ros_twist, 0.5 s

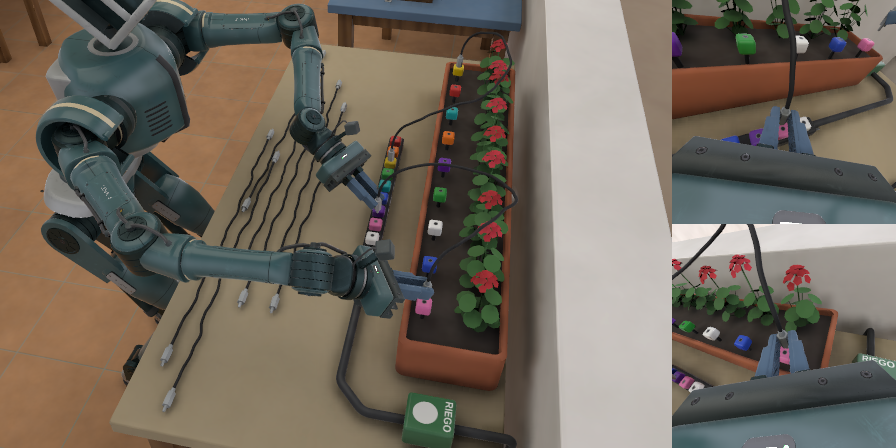R 730 -398 177, 78 41 -47, 47 -88 0, 13. L 606 -112 94, 78 -42 -47, -48 -88 0, 13. Base. Camera 735 -1097 1000, -15 70 -70, 98 21 0

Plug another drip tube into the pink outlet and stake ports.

right_twist: {linear: {x: -0.003, y: 0.015, z: -0.024}, angular: {x: 0.00, y: -0.02, z: 0.00}}
right_gripper: {position: 0.000}
left_twist: {linear: {x: 0.000, y: -0.015, z: -0.024}, angular: {x: 0.00, y: 0.00, z: 0.00}}
left_gripper: {position: 0.000}
cmd_vel: {linear: {x: 0.000, y: 0.000}, angular: {z: 0.000}}
